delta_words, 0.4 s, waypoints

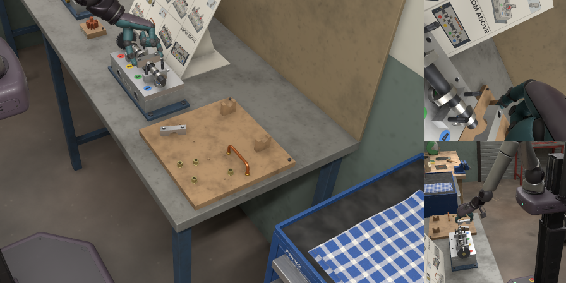R -158 817 1205, 27 86 -43, 85 0 53, 45, tips 15 7 125, 15 88 126, 6 45 63, -10 43 56, -22 42 51. Base. Camera 971, 2 69 73, 100 -3 0

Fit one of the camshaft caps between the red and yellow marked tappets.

R left 41 up 17 away 112 ccw 1 close 15t501519498i501482499m500500500r500500500l501499501 B500500500
